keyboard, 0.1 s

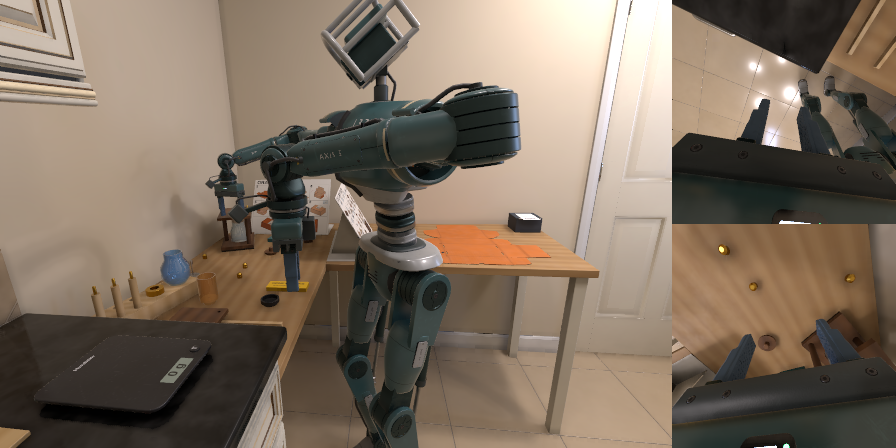R -430 326 1337, 0 100 0, -93 0 36, 80. L -86 265 570, 1 100 0, -5 0 100, 37. Base. Camera 536, -1 28 96, 100 3 0

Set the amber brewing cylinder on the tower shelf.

R> f2 s22 k1 e3
